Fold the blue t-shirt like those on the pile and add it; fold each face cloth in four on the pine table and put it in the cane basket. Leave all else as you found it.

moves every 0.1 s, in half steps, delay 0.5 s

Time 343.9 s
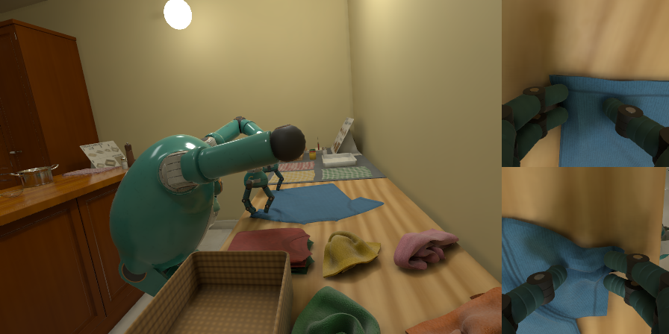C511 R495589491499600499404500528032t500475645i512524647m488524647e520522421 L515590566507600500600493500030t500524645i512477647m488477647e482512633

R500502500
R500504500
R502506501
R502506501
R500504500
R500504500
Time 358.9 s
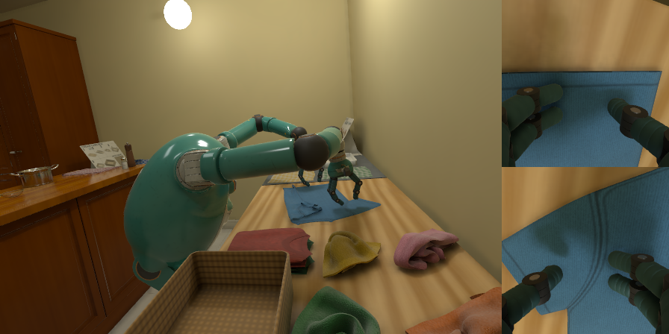C511 R575585486518598499402518495040t500471645i512528647m488528646e532528420 L563586566520598499598480496040t500529645i512472646m488472647e507512624

R514498502500498504500t500502500i500497500m500498500 L513498499500500504500t500498500i500502500m500502500
R535500505500498509500t500503499i500497499 L530498501500500509500t500497500m500503500
R550500505501498512500t500514496i500489497m500490497 L541498501501500513500t500487497i500510498m500510498
R557498506501496512500t500503500i500497500m500498500 L548498502502500516500t500497500i500502500m500503500
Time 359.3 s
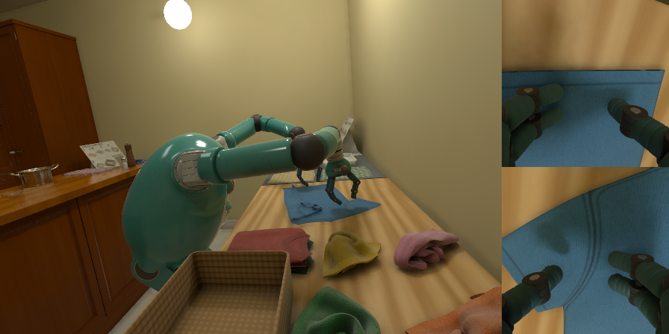C511 R575585486518598499402518494040t500471645i512528647m488528646e531528420 L563586566520598499598480496040t500529645i512472646m488472647e506512624

R558498507501496513500t500512497i500490498m500490498 L550496501502500516500t500487496i500510497m500510497
R558500507499496513500t500495502i500503501m500502501 L548496502500500515500t500505502i500498501m500498501
R551500508500496511500i500503501m500502501 L541498501501500513500
R540498505501498507500 L533498500500500509500
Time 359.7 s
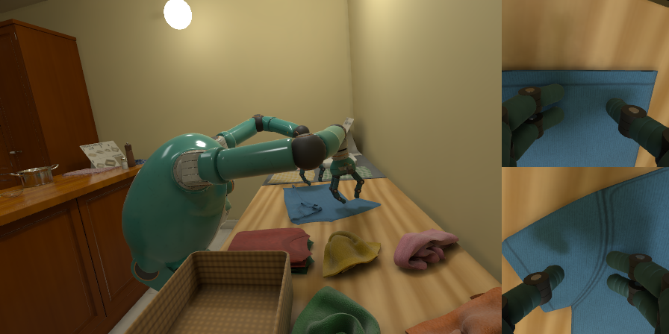C511 R581585487512599500401512493032t500475644i512524646m488525646e533529425 L568585566514599500599486497032t500524645i512475646m488475646e510512620

R523498502501498503500t500497501 L518498499500500504500
Lt500501500
hold
R500500500500502500500
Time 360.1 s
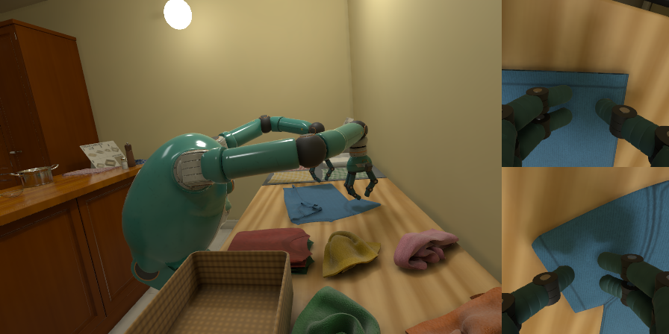C511 R593585488502600500401502490027t500478644i512521646m488522646e536530439 L578584566502600500600498497027t500522645i512478646m488478646e518515612

hold
R500500500
R501502498 L500502500
R501510498 L498510499
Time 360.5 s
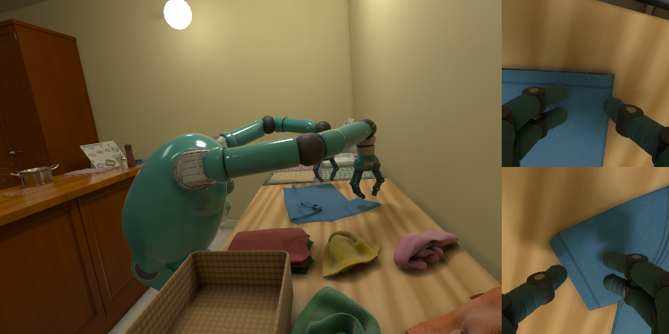C511 R596585489500600500401500489032t500475645i512523646m488524646e537530443 L580584566500600500600500497032t500525646i512476646m488477647e520516609

R500518500 L498518499
R500522500 L497522501
R500520500 L496520500
R500512500498500499500 L497512501
hold
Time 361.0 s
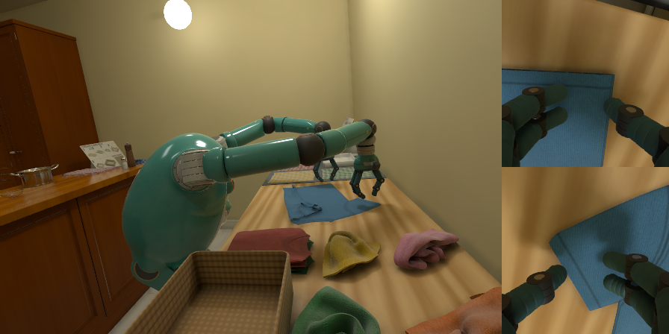C511 R596586488500600500401500490032t500475645i512523646m488524646e537531443 L580585566500600500600500497032t500525646i512476646m488477647e520516610

hold
hold
L500502500
R500504500 L500504500
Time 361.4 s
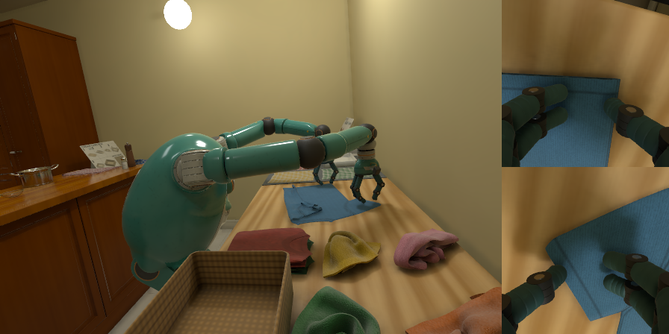C511 R596590488500600500401500490032t500475645i512523646m488524646e537533443 L579589566500600500600500497032t500525646i512476646m488477647e520517610

R500506500 L500504500
R500506500 L500506500
R500506500 L500506500
R500508500 L500506500
R500508500 L500506500
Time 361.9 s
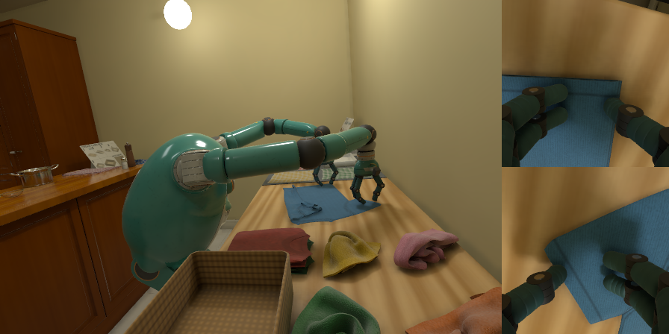C511 R596590488500600500401500490032t500475645i512523646m488524646e537533443 L579589566500600500600500497032t500525646i512476646m488477647e520518610

R500506500 L500506500
R500506500 Lm500499500
R500508500 L500508500
R500508500
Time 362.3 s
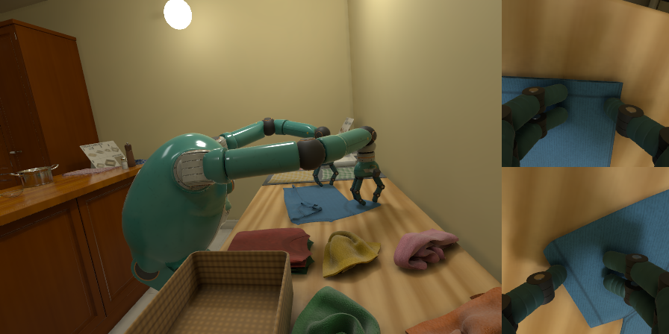C511 R596591488500600500401500490032t500475645i512523646m488524646e537534443 L579590566500600500600500497032t500525646i512476646m488477647e520518610

L500506500
Li500499501
Rt500501500i500501501m500501501
Lm500499501
Ri500502501 L500508500
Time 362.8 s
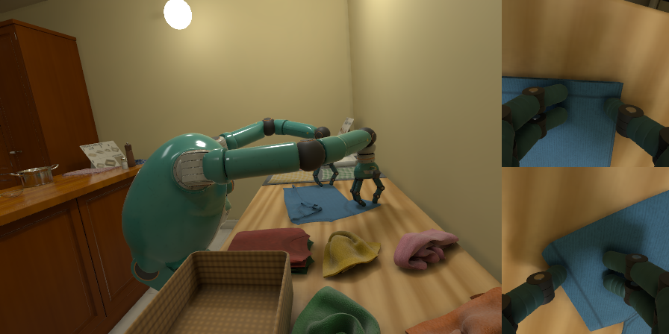C511 R596592488501600500401500490031t500475645i512523647m488523647e537534443 L579590566500600500600500497032t500525645i512476646m488477646e520518610

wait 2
Rt500503500i500499500m500498500 Lt500497500i500502501m500501501
Rt500505500i500495500m500495500 L498506499t500495500i500504500m500505500
R497508501 Li500505500
R496508500t500505500i500495500m500495500 L497508501t500495500i500505500m500505500
R496508498t500505500i500495500m500495500 L496506500t500495500i500505500m500505500
R496508498i500496500m500496500 L495506502t500495500i500504500m500505500
R496508498t500504500i500496500m500496500 L496508500t500495500i500504500m500505500
R495508498t500504500i500496500m500496500 L496508500t500495500i500504500m500505500
R494508499t500504500i500496500m500496500 L495506502t500495500m500504500
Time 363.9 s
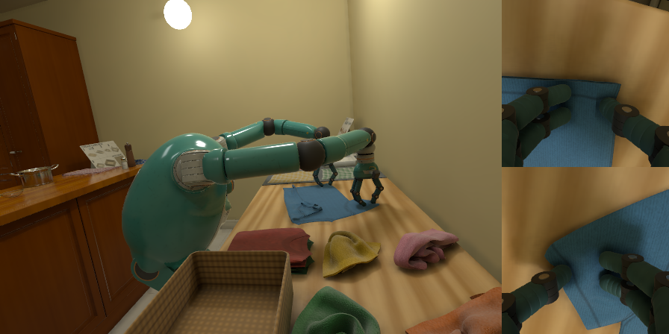C511 R595592489501600500401501490022t500480645i512519646m488519646e537534443 L579590566500600500600500497023t500520645i512481646m488481646e520518610

R496508500t500504500i500496500m500496500 L495506502t500495500i500504500m500504500
R496508498t500504500i500496500m500496500 L496508500t500495500m500504500
R495508498t500504500i500496500m500496500 L496508500t500495500i500503501m500504500
Rt500504500i500496500m500496500 L495508502t500495500i500503501m500504500
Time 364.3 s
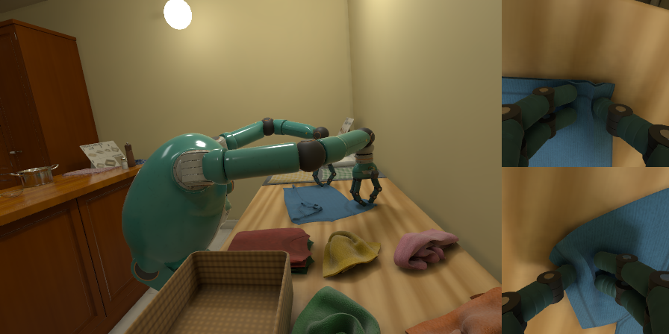C511 R594592488501600500401501490012t500485645i512514646m488514646e537534441 L577590566500600500600500497011t500514645i512486646m488486646e519518611

R498508499t500504500i500496500m500496500 Lt500495500i500504501m500504501
R498508499t500504500i500496500m500496500 L497508501t500500499i500505500m500505500
Rt500504500i500496500m500496500 Lt500500499i500505500m500506500
Rt500499500i500495500m500495500 L499508502i500506499m500507499
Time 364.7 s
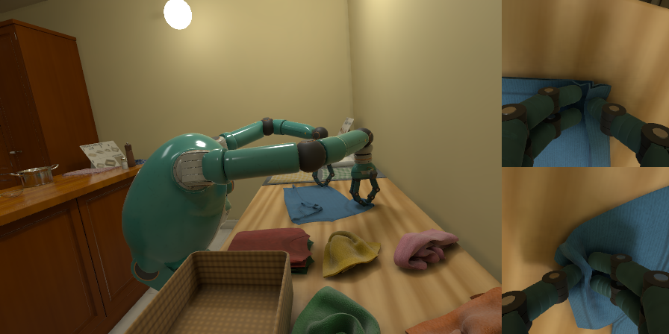C511 R593592488501600500401501490004t500489645i512510646m488510646e537534440 L577590566500600500600500497003t500510646i512489646m488490646e519518612

Ri500495500m500495500 Li500506500
Ri500494500m500494500 Lm500505499
Rt500504498i500497498m500497498 Lt500495498i500503498m500504498
Rt500518492i500488493m500488493 L502508501t500482492i500512494m500513494
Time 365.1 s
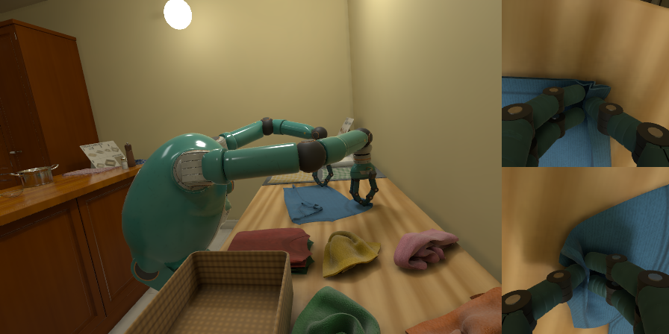C511 R593592488501600500401501490000t500491646i512507647m488507647e537534439 L576590566500600500600500497000t500510646i512493647m488493647e519518612

Rt500528484i500480488m500480488 Lt500472484i500520488m500521488
Rt500532480i500476486m500476486 Lt500468479i500524486m500525485
hold
Lt500470480
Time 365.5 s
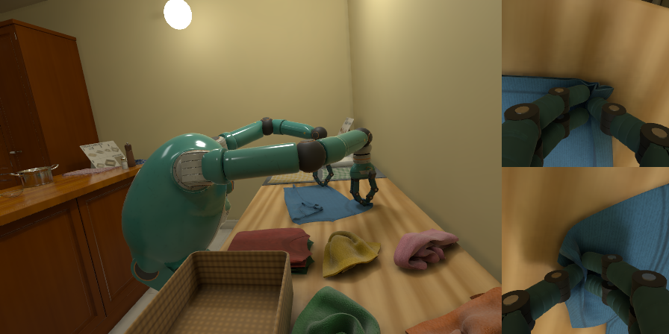C511 R592592488501600500401501490000t500489646i512504647m488504647e537534439 L576590566500600500600500497000t500511646i512496647m488496647e518518612

hold
hold
hold
hold
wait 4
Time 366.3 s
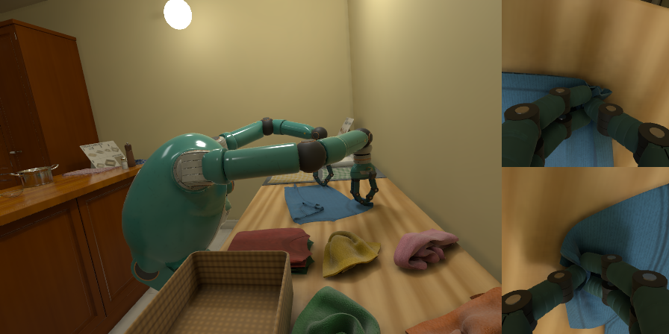C511 R593592488501600500401501490000t500492645i512504646m488504646e537534439 L576590566500600500600500497000t500508645i512497646m488499646e519518612

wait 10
R496498498500502500500 L497502501501500498500
R492486499500504496500 L496498500500500496500
R487476499500504491500 L496494500499500493500
R483468499500504491500 L496492500500500491500
R479468502500506491500 L494492499500500491500
R478470501500508489500 L493490501500500491500
R473472501500508489500 L493490501500500491500
R469472501500506489500 L491490500500500491500
R462474501502506490500 L489492500500500491500
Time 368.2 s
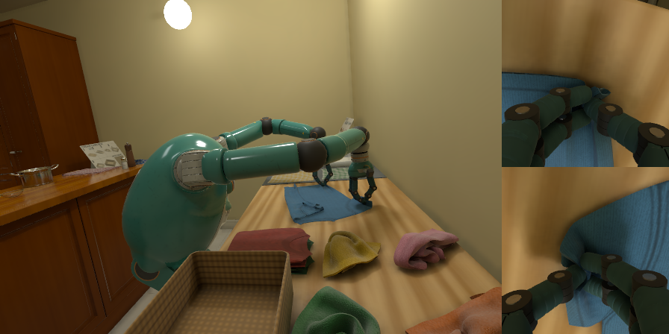C511 R591589488505600500400505492000t500492645i512503646m488504646e536532434 L575589566505600500600495497000t500507645i512497646m488499646e517517614

R456474500502508490500 L488492501500500489500
R449476501500508489500 L486494502500500489500
R446480502500508489500e489482475 L484496502500500491500
R446488502500508489500e490486478 L485496500498500490500
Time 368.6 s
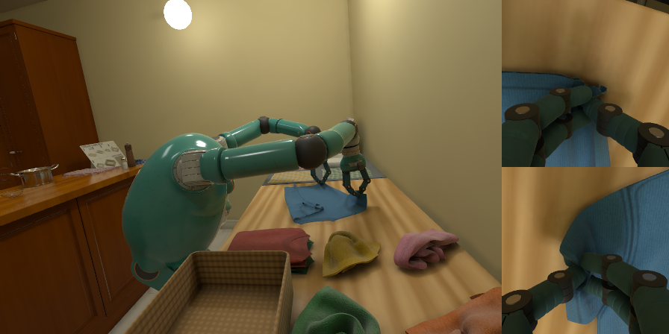C511 R586582488514599499401514497000t500492645i512503646m488504646e534529428 L574587566512599500599488497000t500507645i512497646m488499646e513515617

R447496500500508489500e490490478 L485498500499500488500e482494516
R447502500501508487500e491496481 L486500502500500489500
R446504502503508488500e491496481 L487500501500500491500
R446512502502508490500 L484504502500500491500
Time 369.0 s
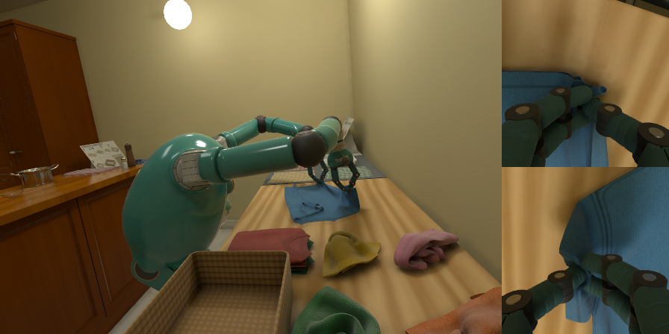C511 R575576489522597500403522503000t500492645i512503646m488504646e531525421 L571586567520598500598480496000t500506644i512498646m488499646e510514621

R451512502501508487500 L487502501500500489500
R453516501501508487500 L484504502500500491500
R457514503502508490500 L485502500499500493500
R462516502501508492500 L487502501499500493500
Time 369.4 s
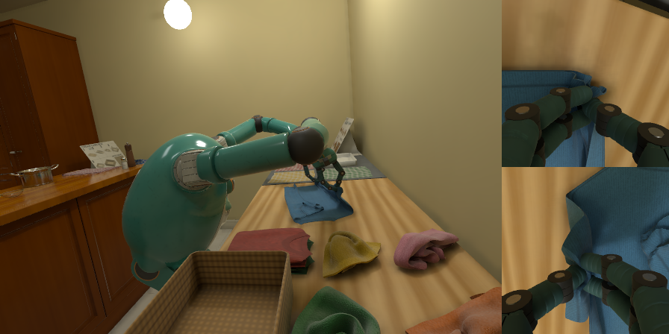C511 R564575489532595499406532509000t500492645i512503646m488504646e529524416 L568585567528596499596472497000t500506644i512498646m488499646e506513624

R467522500501506492500 L489504500499500493500
R471524500503506493500 L488506501499500493500
R475524502503506493500 L488506501501500494500
R478524501501504494500 L489506500500500496500
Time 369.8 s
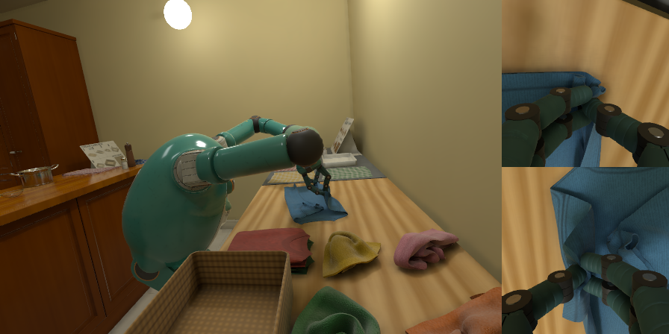C511 R553578489541591499410540516000t500492645i512503646m488504646e529525416 L565586567534594499594466497000t500506644i512498646m488499646e503513627

R482522501500504496500 L491506500500500496500
R491512500
R498504499501500498500
hold
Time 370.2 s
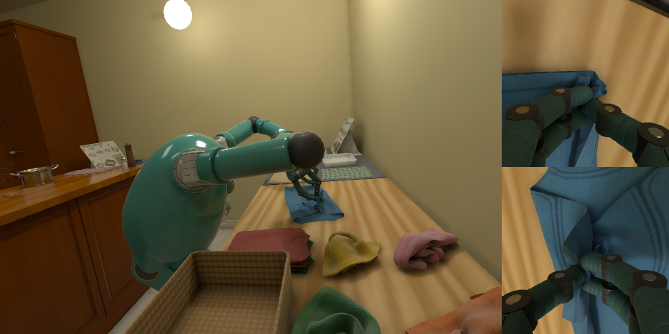C511 R546582490546589499414545521000t500492645i512503646m488504646e530528417 L563587567540592499592460497000t500506644i512498646m488499646e501514629

R500500500
hold
hold
hold
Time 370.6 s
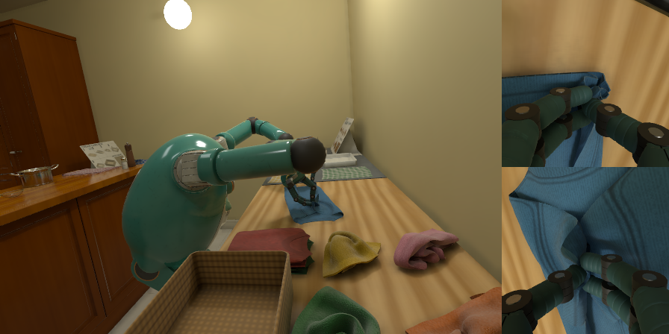C511 R543586490549587498416548523000t500492645i512503646m488504646e531530418 L561587567542591499591458497000t500506644i512498646m488499646e500515630

R497500501 L496500500
R493498501501500503500 L493500501
R490498502 L490500502
R490498502501502503500 L488500503
R490498502 L488498503
R491498500499500502500 L490498502
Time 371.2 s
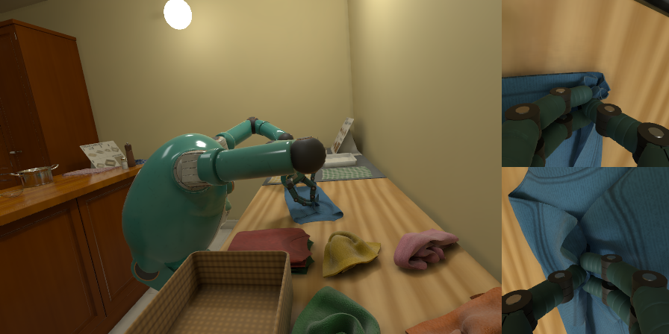C511 R543586490549587498416548523000t500492645i512503646m488504646e531530418 L561587567542591499591458497000t500506644i512498646m488499646e500515630

hold
hold
R500500500
hold
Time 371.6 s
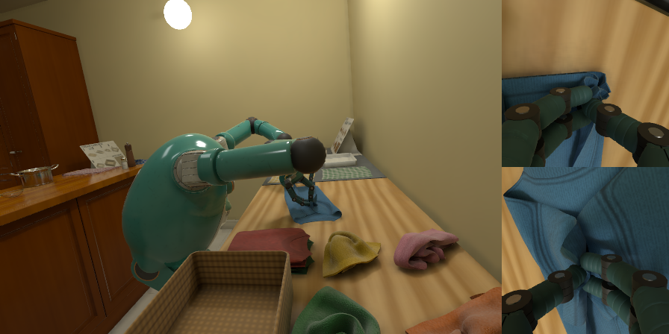C511 R541585490548588499415547524000t500492645i512503646m488504646e531530419 L559587567542591499591458497000t500506644i512498646m488499646e498515631

hold
R500500500501498512500t500527482i500479487m500479487 L500500500502500510500t500475484i500520488m500520488
R499498502501496522500t500513491i500493494m500493494 L500500500502500521500t500489493i500506495m500505495
R500498500500496524500t500490499i500514500m500514500 L498500499500500524500t500512500i500485500m500484500
R496498500500496524500t500479501i500524501m500524501 L496500500500500524500t500523502i500476501m500477501e515490485
R488500501502496525500t500476503i500526502m500525502 L489498500501500522500t500526502i500474501m500473501
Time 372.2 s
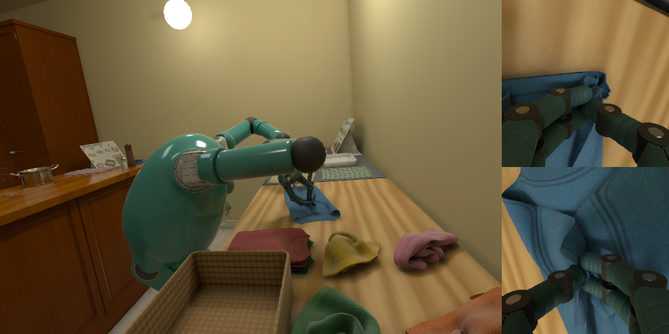C511 R540585490547588498415546524000t500492645i512503646m488504646e531529419 L558587567542591499591458497000t500506644i512498646m488499646e498514631

R481498503502494525500t500484502i500516501m500516501 L483498499503500523500t500516501i500484501m500482501
R479498502500494524500t500494500i500506500m500506500 L481498503502500525500t500505500m500492500
R480498500500496524500m500501500 L481498503500500524500i500499500
R480498500499496526500t500501500i500499500 L479498502500500524500
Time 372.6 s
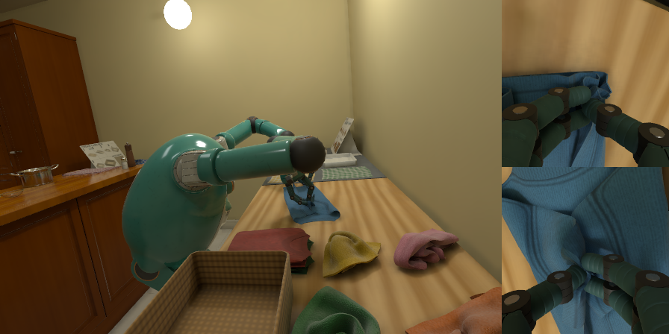C511 R539585490533594499408533522002t500490643i512509645m488509645e530529417 L557587567528596499596472497001t500510643i512492645m488493645e501513628

R480496500501496527500e499498502 L480496500502500525500t500498500i500502500m500502500
R481496503502496525500 L480496500503500523500t500494499i500505499m500505499
R481496503500496524500 L480498500501500522500t500493498i500506499m500506499
R479496502500494524500 L481498503500500524500t500495499
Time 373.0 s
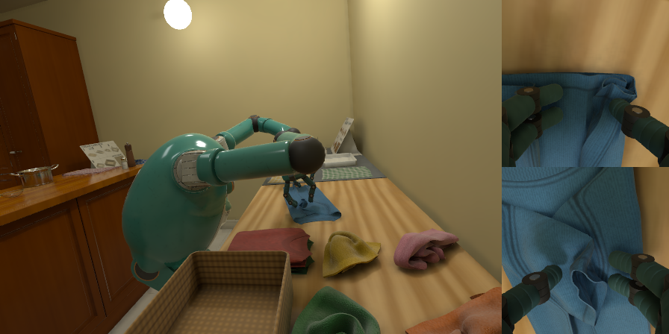C511 R535585491515599501403515518041t500470646i512529647m488529647e530530416 L553587568511599500599489497041t500530645i512472646m488472646e504512626

R482494501501494522500 L481496503501500522500t500504501i500497501m500497501
R480498500501498513500 L480496500501500513500i500495501
R479500502500500504500 L480498500
R479500502 L481500503
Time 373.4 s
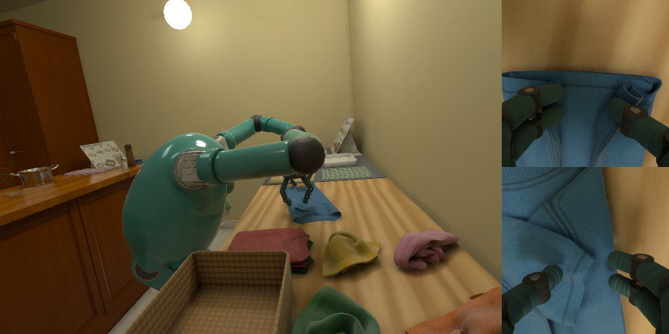C511 R530584491495600501401495515040t500471646i512528647m488529647e530530416 L548586568492600501600508497035t500526645i512474646m488474646e507513624

R482500501 L482500501
R483500499 L485500500m500499500
R485500500 L485500500
R491500500
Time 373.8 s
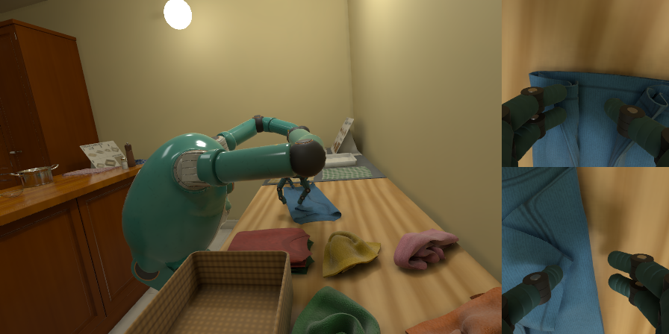C511 R525583491482598501402482512040t500471646i512528647m488529647e530531416 L543585568480598501598520497038t500528645i512473647m488473647e507513623

L497500501
hold
hold
R501496512498506499500t500501500 L504496502501508498500t500499500i500501500m500501500
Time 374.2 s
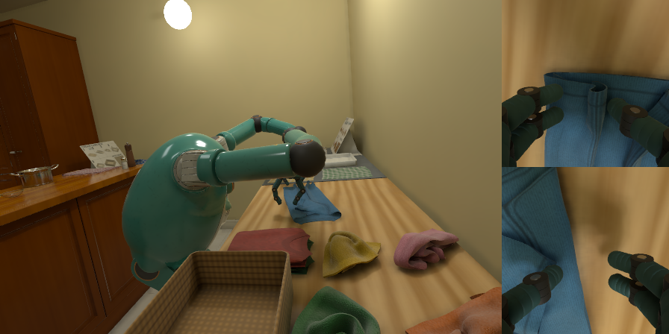C511 R522583491483598501402483512040t500471646i512528647m488529647e530531416 L540585568480598501598520497039t500529645i512472647m488472647e505513625

R500490524499514497500t500505499i500497499m500496499 L508490501499516497500t500495499i500503499m500504499
R501488531497518497500t500502500i500498500m500497500 L511488500497520497500t500499500i500501500m500501500
R502488534497522497500t500505499i500496499m500496499 L511488500498520495500t500495499i500504499m500504499e500490496
R503488537498524495500t500499500i500500501m500500501 L512488503498522495500t500501500i500500501m500500501
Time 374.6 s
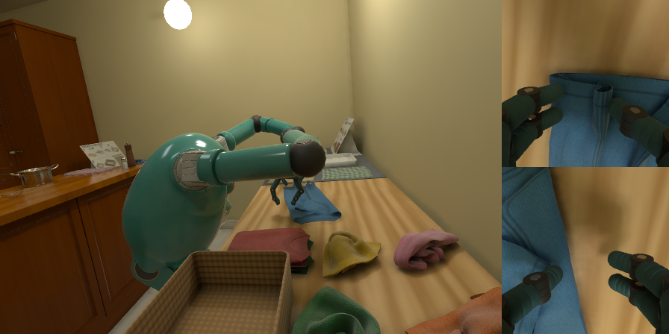C511 R521583491483598501402483512040t500471646i512528647m488529647e530531416 L539585568480598501598520497039t500529645i512472647m488472647e505513625

R503488541498526495500e511480540 L513486501496526494500
R504488546496528494500m500501500 L514486502497528492500
R505488548497530492500 L514486502497530492500
R506490551497530492500 L515488500496532494500
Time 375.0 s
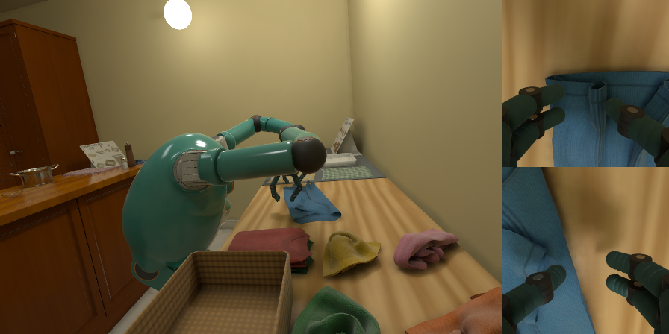C511 R521581497485599501404485525034t500474645i512526646m488526646e532530422 L541583568483598502597517483035t500526645i512474646m488474646e505512624

R507490553496532494500 L517490501497532492500m500500499
R508492556496534494500 L517490501495534491500
R507492558497536492500 L517490501495536491500
R506496560497536492500 L519494502495536491500
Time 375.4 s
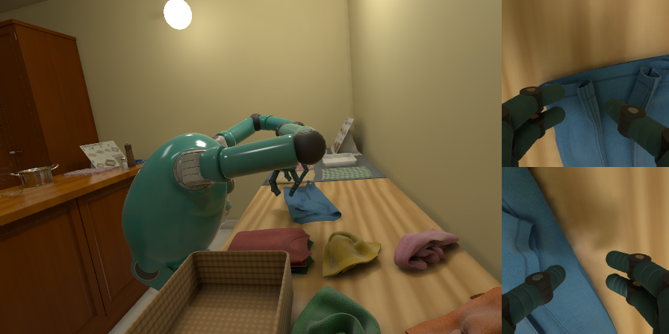C511 R522578507490600502411491545036t500473645i512526647m488526646e535525432 L544580569489599503592512463036t500527645i512474647m488474647e505511625

R508498561497536492500 L518496499495536491500
R510498561498534495500e494486561 L519498497496536494500
R510500561501534498500e493488560 L519502497499536497500
R510504561501534498500e492494558 L519502497500536500500
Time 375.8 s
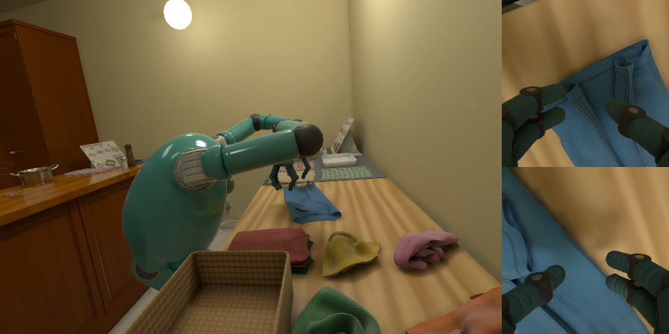C511 R524576520496600500426497567036t500473645i512526647m488526646e536522446 L548578569495600502579505439036t500527645i512474647m488474646e504511625

R510506561501532498500e490498557 L519502497500538500500
R511506560501530498500 L519502497500536500500
R511508558500530500500 L517504497500534500500
R512510556502530501500 L517504497498532499500e509498491
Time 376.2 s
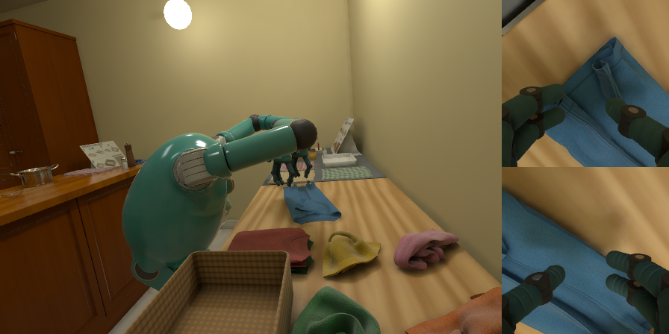C511 R526576533499600499446500584036t500473645i512526647m488526646e535519460 L552577569500600500560501420036t500527645i512474647m488474646e504512625

R510512555503528499500 L514506498500532500500
R510510551501526498500 L514506498500530500500
R509510548500524500500 L512506497500528500500
R509512543500522500500 L512506497500524500500
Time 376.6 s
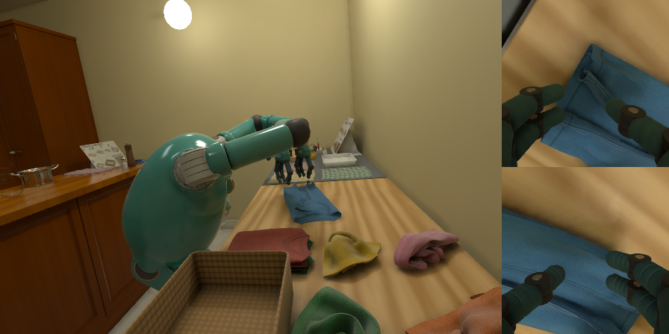C511 R528577546499600499468501595036t500473645i512526647m488526646e532520473 L556578568499600501535501407036t500527645i512474647m488474646e507513623

R511512540501520498500 L512508497500522500500
R509510535501518498500 L510508498498520499500
R506508531501514498500 L508506497498516499500
R503506519500508500500 L504502500500510500500
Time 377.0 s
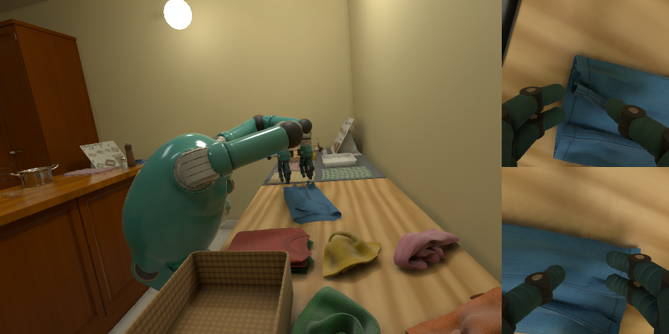C511 R531580558499600499488501599036t500473645i512526647m488526646e528522484 L560579568499600501513501401036t500527645i512474647m488474646e509513621

hold
L500500500
R500500500503500499500
R500500500
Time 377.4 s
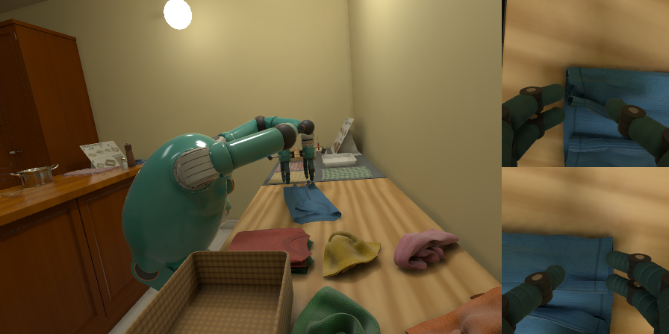C511 R533582566500600499502501600036t500473645i512526647m488526646e524524492 L562581567500600500498500400036t500527645i512474647m488474646e511515621

R501500498500500500500
L501502498
R499504493 L499506493
R499510487e508498486 L499510488
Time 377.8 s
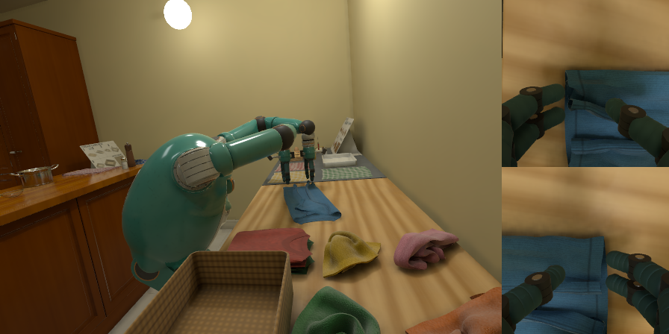C511 R533583567500600500503500600036t500473645i512526647m488526646e524524493 L562581567499600500496500400036t500527645i512474647m488474646e511515620

R501518487e508500488 L499516488499500497500
R500522491 L500522491
R500522496 L500522496
R501518498 L501518498
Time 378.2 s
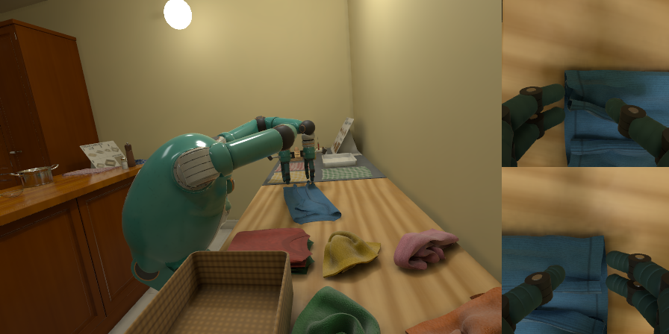C511 R532583566500600500503500600036t500473645i512526647m488526646e524524492 L562581566499600500496500400036t500527645i512474647m488474646e511515620

R500510500 L500510500
R500504500
hold
hold
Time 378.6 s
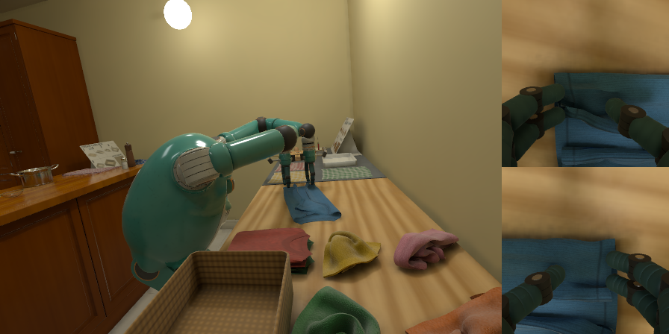C511 R533587564500600500503500600036t500473645i512526647m488526646e526525490 L562585564500600500496500400036t500527645i512474647m488474646e512516619

hold
R500502500 L500504500
R500504500 L500506500
R500506500 L500506500
R500506500 L500506500
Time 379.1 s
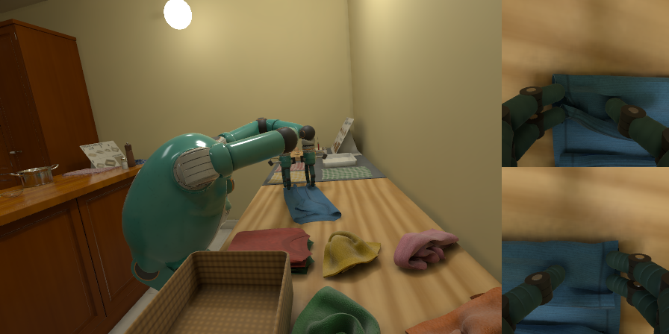C511 R533589564500600500503500600036t500473645i512526647m488526646e526526490 L562587564501600500496500400036t500527645i512474647m488474646e512517620

R500508500 L500506500
R500508500 L500506500
R500506500 L500506500
R500506500 L500508500
R500506500i500500499 L500508500
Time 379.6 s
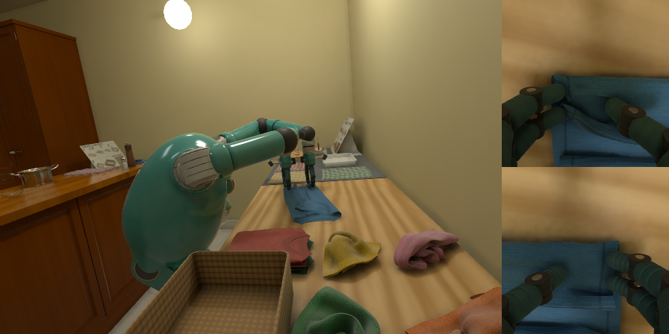C511 R533590564500600500503500600036t500473645i512526647m488526646e526527490 L562588564501600500496500400036t500527645i512474647m488474646e512518620

R500506500
R500506500m500500501 Lm500500501
R500506500 L500506500
Rt500500501 Li500500499
